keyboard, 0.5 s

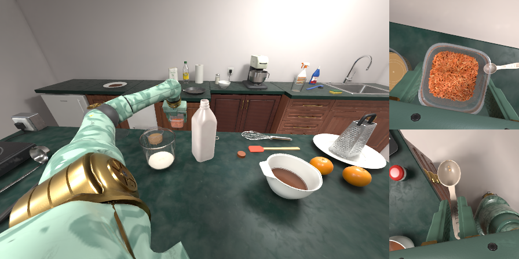R 406 163 -5, 32 94 -13, -37 -1 -93, 12. L -95 360 679, 2 93 38, 100 2 -9, 77. Base. Head 55 32. Camera 535, 0 53 85, 100 0 0

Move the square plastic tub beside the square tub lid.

R> a12 f1 w16 q1 x4 L> r31 x2
